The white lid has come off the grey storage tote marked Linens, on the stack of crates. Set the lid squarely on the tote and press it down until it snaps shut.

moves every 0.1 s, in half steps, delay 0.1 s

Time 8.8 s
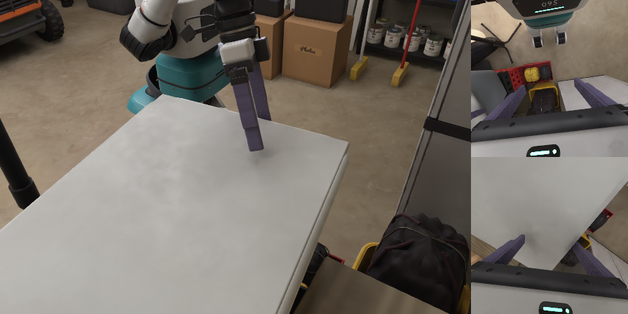C540 R508615404521593470516527595128e476551497 L528586511500600500554500584128e515546580

R477498494500496500500
R469498493500496500500e478488492
R471498495500496500500
R483498496
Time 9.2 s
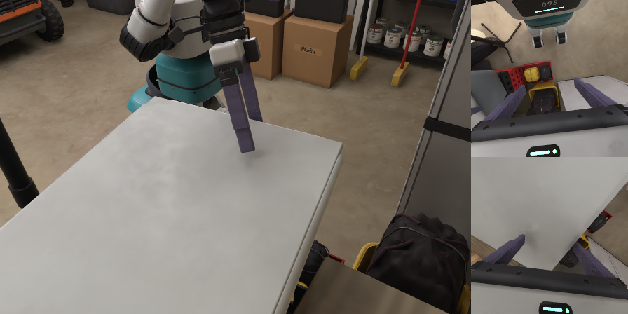C540 R503615403522593471514527595128e473550496 L528586511500600500554500584128e515546580

hold
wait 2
R497500497
R494502495
hold
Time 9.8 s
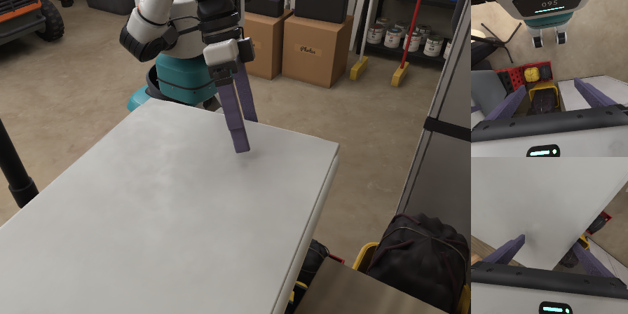C540 R501615402522593471513527595128e472549496 L528586511500600500554500584128e515546580

R498496499
R503476505
R505456507500502500500
R491450485501508496500e500502490
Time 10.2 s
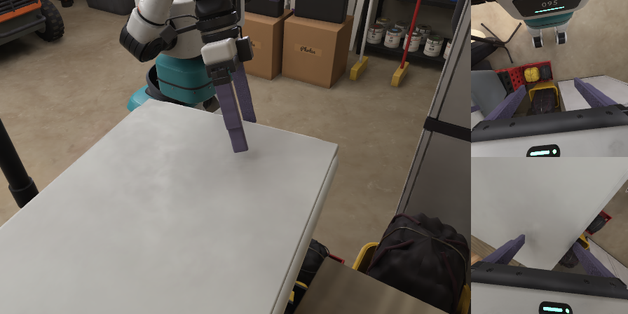C540 R501613402522593471513527595128e471549496 L528586511500600500554500584128e515546580

R474456459500514490500e494504467
R467470442501522486500e484504453
R462478436503526484500e477504448
R461486433503528484500e476504447
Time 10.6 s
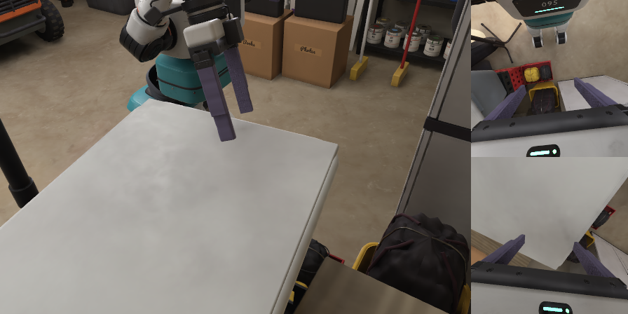C540 R496603395525592469525525594128e470549490 L528586511500600500554500584128e515546580

R461494430501528483500e474506449
R461498430501530483500e475510452
R460500432501530483500
R459504433501528483500
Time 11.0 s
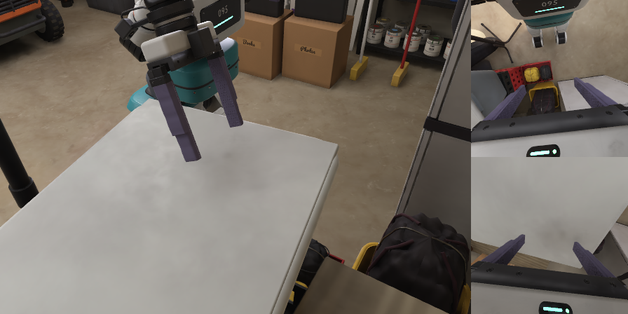C540 R489601382529589466545519587128e464551478 L528586511500600500554500584128e515546580

R460510432501528483500
R460514432501528483500
R460516435501528483500
R462522436501528483500
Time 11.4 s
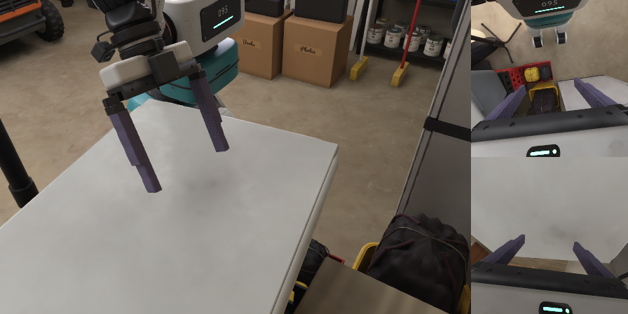C540 R478603365532586460567509573128e458556466 L528586511500600500554500584128e515546580

R465528441500524484500
R471532453
R479530468498504499500
R490528484
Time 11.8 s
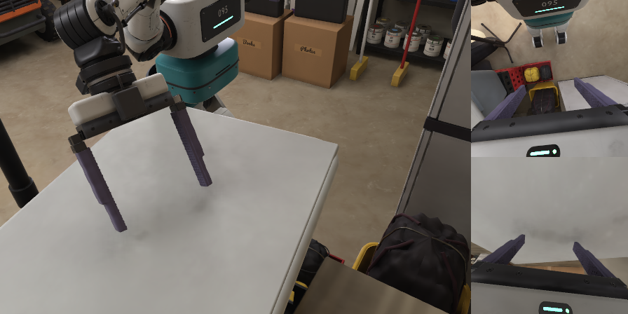C540 R471609352534583455579501562128e453562457 L528586511500600500554500584128e515546580

R498526496e496500499
R502530501
R500540500
R500546500
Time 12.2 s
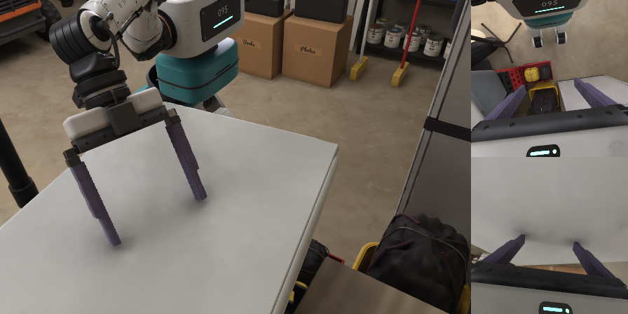C540 R469612350535581453579501561128e452562456 L528585511500600500554500584128e515546580

R500552500
hold
R500550500
R500536500
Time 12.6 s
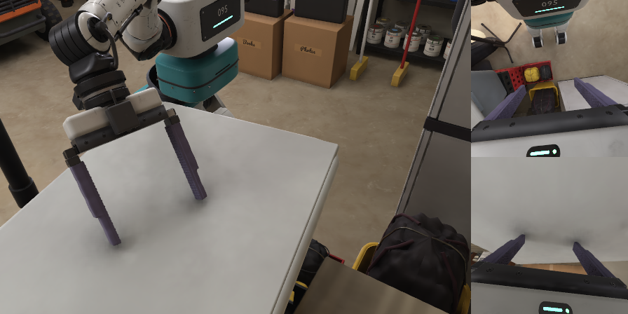C540 R469612350536580452579501561128e452562457 L528586512500600499554500584128e515546580

R501522498
R499516494
R498516490
R496516486
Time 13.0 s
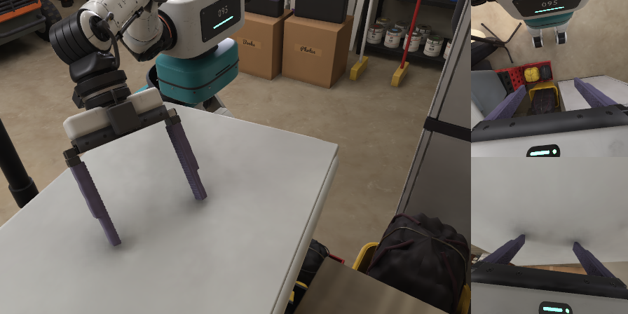C540 R469612350534582454579501561128e452563456 L528586511500600500554500584128e515546580

R494516485
hold
R498516490
hold
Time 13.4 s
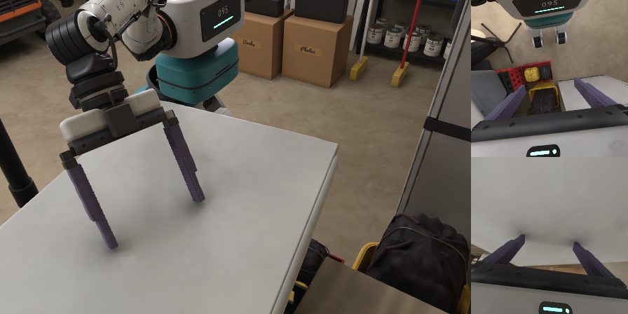C540 R468612349534582454579501561128e451564454 L528586511500600500554500584128e515546580

hold
R499498494
R500478497
R499450507
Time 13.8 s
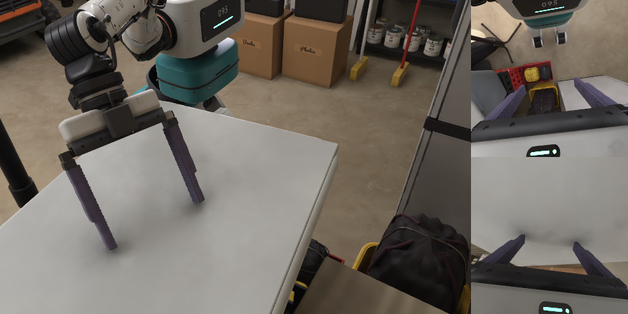C540 R468612348534582454579501561128e451565453 L528586511500600500554500584128e515546580

R497428520
R495428532
R493434538
R492444535
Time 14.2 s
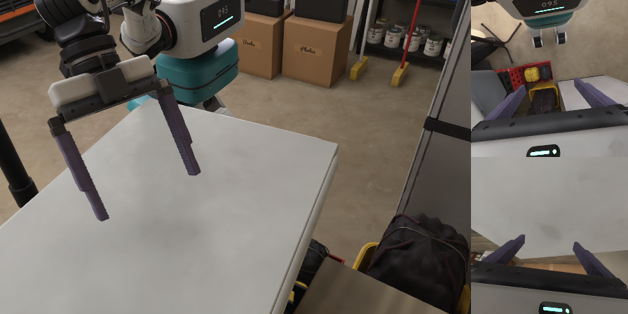C540 R468598352534582454579501561128e449562455 L528586511500600500554500584128e515546580

R494456526
R497478513
hold
hold
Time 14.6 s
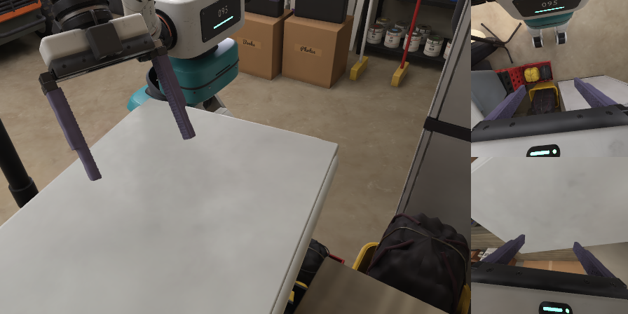C540 R466589358534582454579501561128e448558459 L528586511500600500554500584128e515546580

hold
hold
R500500500
hold
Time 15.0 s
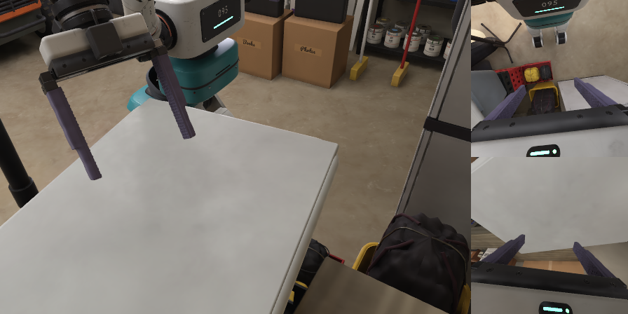C540 R466589358534582455579501561128e448558459 L528586511500600500554500584128e515546580

hold
hold
hold
hold
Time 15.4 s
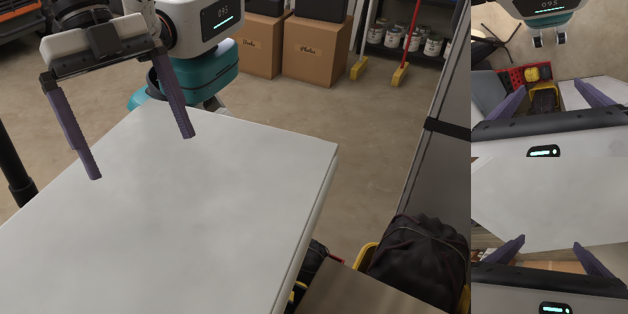C540 R466589358534582455579501561128e448558459 L528586511500600500554500584128e515546580

done
